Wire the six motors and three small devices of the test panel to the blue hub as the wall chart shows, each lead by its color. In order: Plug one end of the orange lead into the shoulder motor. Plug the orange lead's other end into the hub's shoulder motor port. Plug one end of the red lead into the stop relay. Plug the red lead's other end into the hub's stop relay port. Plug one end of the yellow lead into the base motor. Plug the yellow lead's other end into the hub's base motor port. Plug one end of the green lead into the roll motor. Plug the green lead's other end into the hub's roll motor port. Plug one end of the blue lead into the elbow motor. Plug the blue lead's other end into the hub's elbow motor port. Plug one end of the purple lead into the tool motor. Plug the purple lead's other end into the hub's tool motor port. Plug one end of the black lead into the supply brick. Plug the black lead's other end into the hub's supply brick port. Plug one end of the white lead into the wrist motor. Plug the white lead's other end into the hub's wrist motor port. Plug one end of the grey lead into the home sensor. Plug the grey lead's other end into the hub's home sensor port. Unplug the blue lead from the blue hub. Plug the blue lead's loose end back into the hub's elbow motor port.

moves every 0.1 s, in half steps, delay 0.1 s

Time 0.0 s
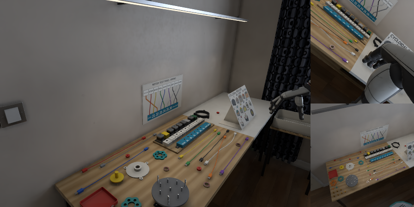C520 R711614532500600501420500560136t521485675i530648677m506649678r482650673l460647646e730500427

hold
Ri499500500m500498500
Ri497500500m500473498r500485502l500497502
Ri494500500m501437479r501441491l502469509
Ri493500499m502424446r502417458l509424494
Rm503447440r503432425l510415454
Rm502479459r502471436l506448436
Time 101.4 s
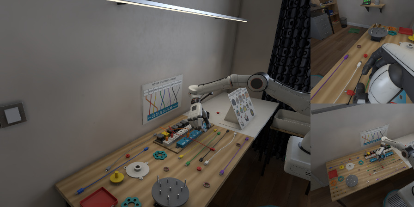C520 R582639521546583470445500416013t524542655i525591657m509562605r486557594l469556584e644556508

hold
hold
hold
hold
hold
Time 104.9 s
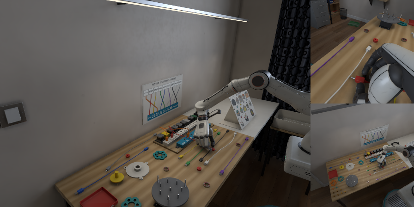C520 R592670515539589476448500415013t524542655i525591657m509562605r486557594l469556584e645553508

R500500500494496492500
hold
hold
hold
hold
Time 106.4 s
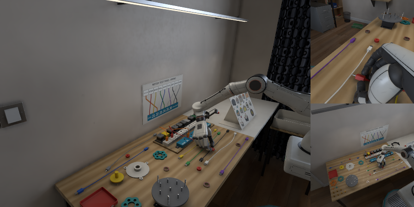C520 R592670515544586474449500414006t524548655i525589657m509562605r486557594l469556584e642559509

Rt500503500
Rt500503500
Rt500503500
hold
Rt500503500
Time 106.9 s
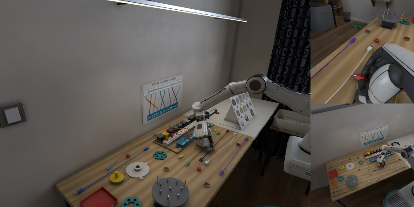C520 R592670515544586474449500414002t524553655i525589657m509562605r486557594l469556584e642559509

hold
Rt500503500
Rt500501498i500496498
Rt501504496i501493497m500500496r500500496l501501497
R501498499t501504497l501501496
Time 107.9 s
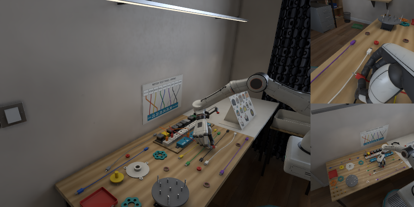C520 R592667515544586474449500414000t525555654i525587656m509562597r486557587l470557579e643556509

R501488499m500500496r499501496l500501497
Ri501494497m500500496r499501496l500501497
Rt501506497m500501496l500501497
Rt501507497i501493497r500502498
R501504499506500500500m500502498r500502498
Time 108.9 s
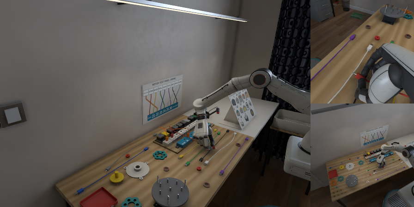C520 R591668515544589487449513415000t525555654i525587657m509564589r485561580l469559573e643549505

R501512499i502487494
R501504499501500501500
hold
hold
Rt501510495i502489494
Rt500505498i501495498
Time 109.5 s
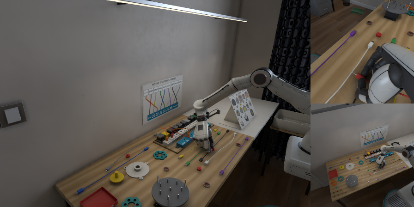C520 R591671514543590490450515415000t525555654i525587657m509564589r485561580l469559573e643548503

Rt500499500i500501500
hold
Rt500498500i500502500
Rt500497500i500503500
Rt500496500i499504500
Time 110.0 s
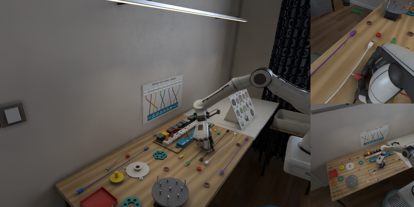C520 R591671514543590490450515415001t525554654i525588657m509564589r485561580l469559573e643548503

Rt500491501m500498507r500497504l500499502
Rt500492501i500501500m500499508r501496506l501497508
Ri500499500m500500508r500499507l501498505
Rt499497500m500500508r500499504
R503496500i500499500m500499507r500500503l500500502
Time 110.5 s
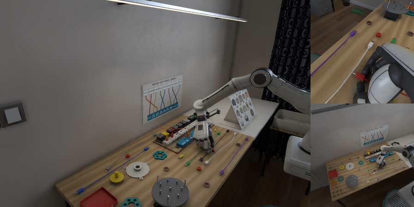C520 R591671514543590490450515415012t525545655i524592657m509563597r486558586l469556579e643548503

R503492500t500499500m500499505r500500503
R501482501m500500503r500500503l500500502
R500474500r500500503l501500502
R501468499r500500503l501500502
R503464497r500500503l501500502
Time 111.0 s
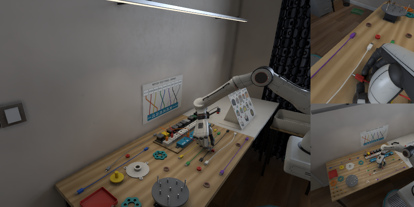C520 R591667515543590490450515415013t524543655i524591657m509562605r486558591l469556582e644547503

R503472500l500500502
R503488500r500499501l500499502
hold
hold
R494498506493506499500l501500500
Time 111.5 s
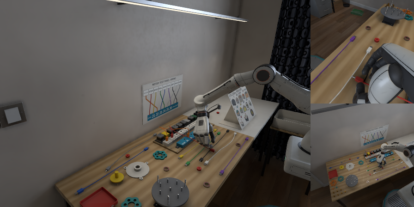C520 R591662515543590490450515415013t525543655i524591657m509562605r486557594l469555584e645544502

R487496513486514497500
R482496518479520496500
R477496520476520496500
R482498516480516497500
R487500510486510500500
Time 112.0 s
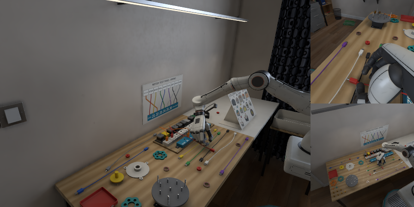C520 R586661517543586471439504421013t525543655i524591657m509562605r486557594l470555584e644553508

R496500504
R500498500497502500500
R501498499
hold
R504500499
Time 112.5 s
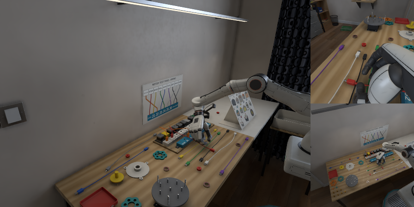C520 R585661518542584465436500423013t525543655i524591657m509562605r486557594l470555584e644558511

R513502487504500504500
R523504477508502508500
R530510473511502511500
R527520476509500511500
R518526484504500507500
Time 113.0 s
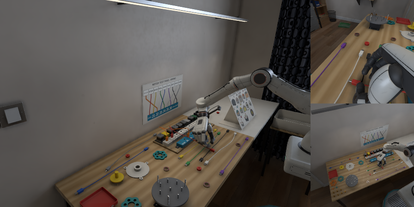C520 R589664514536588470435501424013t525543655i524591657m509562605r486557594l470555584e647549508

R510528493503500503500
R504524499
R501516499
R500506500
hold
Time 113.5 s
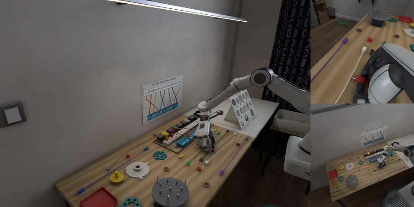C520 R591670512535589471436501424013t525543655i524591657m509562605r486557594l470555584e647549508

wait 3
Rt500505500i501494500
hold
Ri501494500
Rt500502500i501494500
Rt500502500i501494500
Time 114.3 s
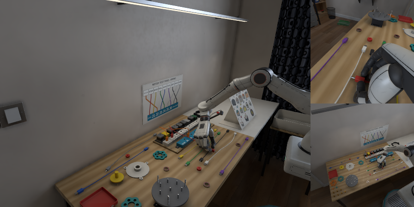C520 R591670512535589472436501424005t525547655i525586657m509562605r486557594l470555584e647549508

Rt500502500i500494500
Rt500503500i500494500
Rt500501499i500497498
Rt500506496i501493495m500500497r500501497l500501497
Rt501511494i502489493m500499495r500500496l501500496
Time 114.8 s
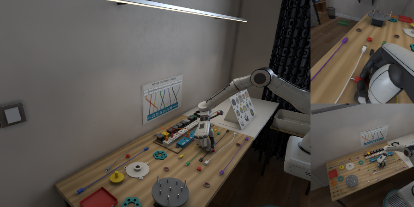C520 R591670512535589471436501424000t525549655i526579658m509562605r486557594l470555584e647549508

R503494500t501513494i502489493r500500496l501501496
R501484499t502514494i503487493m500500495r500500496l501501496
R501474499m500500495r500500496
R501466499m500500496r500501496l500501497
R503472500i501487493m500500496r500501496l500501497
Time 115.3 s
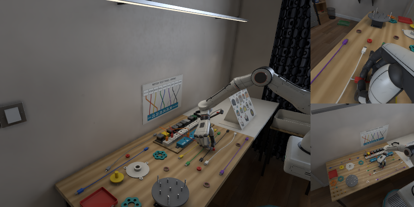C520 R591668512535589471436501424000t524550654i527578657m509562598r486557588l470557579e647547507

Rm500500496r500501496l500501497
Rm500500496r499501496l500501497
Rt502513494m500501497l500501497
R500498500m500501497r499502498
R500492500500502506500
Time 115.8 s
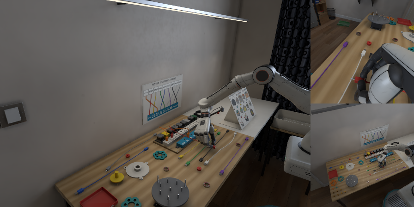C520 R591664512535589472436501424000t524550654i526579657m509562591r486558581l469559573e648545507

R499484499501504516500m500502498r500502499
R499474499503506525500
R496464499507508535500
R493456499510510541500
R493452499513512544500
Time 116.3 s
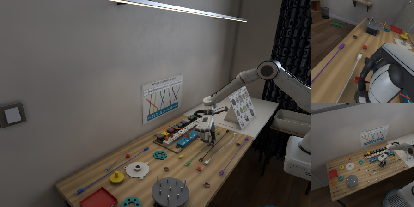C520 R589660512517595473433491426000t524550654i526579657m509564588r486560580l469559572e654536505

R490456499516512544500
R484462496518510541500
R477468494521510538500
R472474494523508534500
R470476493524508532500
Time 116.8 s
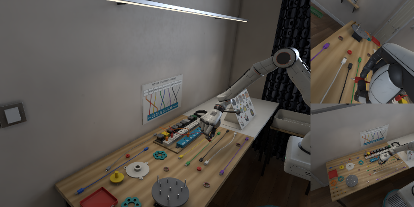C520 R583650512481597487432477430000t524550654i526579657m509564588r486560580l469559572e666520497

R470478493526508531500
R473478493528506528500
R475480494528506525500
R473480493527506524500
R475482494528506523500
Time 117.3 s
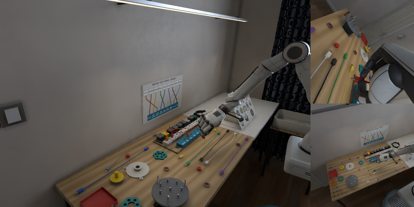C520 R573643513452587514434476429000t524550654i526579657m509564588r486560580l469559572e671513488

R473484493530504521500
R473486493530504518500
R473490493530504518500
R470494493530502518500
R463500497531502517500
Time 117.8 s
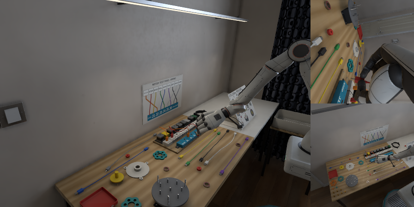C520 R564639512439570538434483427000t524550654i526579657m509564588r486560580l469559572e670511482

R453504504533502516500
R441512523527502513500
R427524548516500507500
R431536555
R451546544
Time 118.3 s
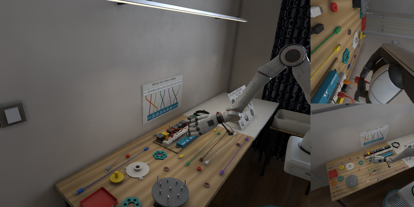C520 R549641518434552554434494425000t524550654i526579657m509564588r486560580l469559572e659518483

R475544525
R489536511
R494522506500500503500
R500508503
hold
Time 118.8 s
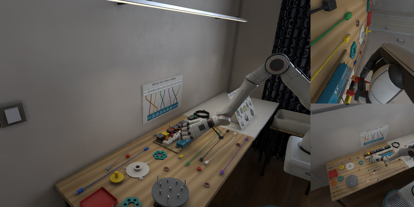C520 R541651525433551554434494425000t524550654i526579657m509564588r486560580l469559572e650528490

hold
hold
R503504500
R501508501
R501510501
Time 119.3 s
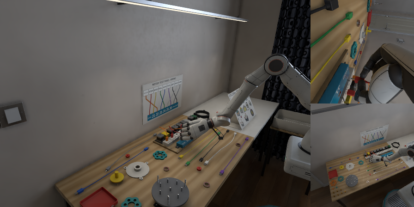C520 R541652525433551554434493425000t524550654i526579657m509564588r486560580l469559572e650529490

R503510500
R503510500
R503508500
R503508500
R501506499
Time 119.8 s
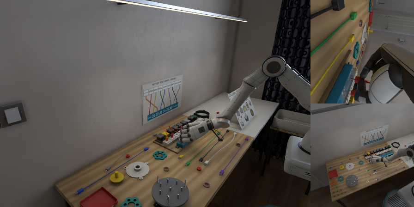C520 R541655525433551554434493425000t524550654i526579657m509564588r486560580l469559572e649531491

hold
R503502500
hold
hold
hold
